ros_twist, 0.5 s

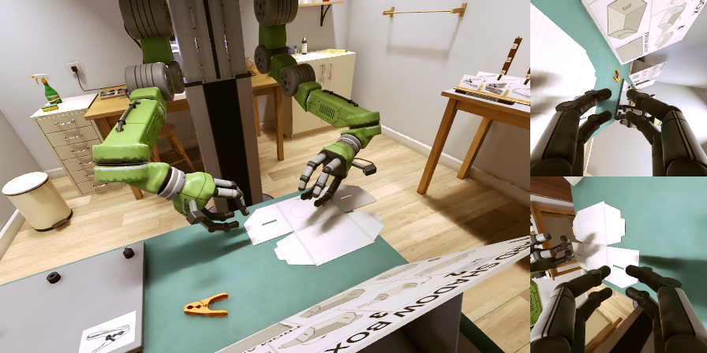R 556 -128 91, 0 68 -73, 0 -73 -68, 20, tips 18 -18 146, 18 18 146, -18 18 146, -18 -18 146. L 599 41 115, 40 -86 -33, 18 -27 94, 20, tips 18 18 147, 18 -18 147, -18 -18 147, -18 18 147. Base. Camera 975 -194 467, -78 27 -56, 37 93 -7

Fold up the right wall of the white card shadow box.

right_twist: {linear: {x: 0.000, y: 0.000, z: 0.000}, angular: {x: 0.00, y: 0.00, z: 0.00}}
right_gripper: {position: 0.020}
right_thumb: {thumb_x: 0.000, thumb_y: 0.000, thumb_z: 0.000}
right_index: {index_x: 0.000, index_y: 0.000, index_z: 0.000}
right_middle: {middle_x: 0.000, middle_y: 0.000, middle_z: 0.000}
right_ring: {ring_x: 0.000, ring_y: 0.000, ring_z: 0.000}
left_twist: {linear: {x: -0.069, y: 0.116, z: -0.057}, angular: {x: 0.76, y: 0.09, z: -0.71}}
left_gripper: {position: 0.020}
left_thumb: {thumb_x: 0.000, thumb_y: 0.000, thumb_z: 0.000}
left_index: {index_x: 0.000, index_y: 0.000, index_z: 0.000}
left_middle: {middle_x: 0.000, middle_y: 0.000, middle_z: 0.000}
left_ring: {ring_x: 0.000, ring_y: 0.000, ring_z: 0.000}
cmd_vel: {linear: {x: 0.000, y: 0.000}, angular: {z: 0.000}}
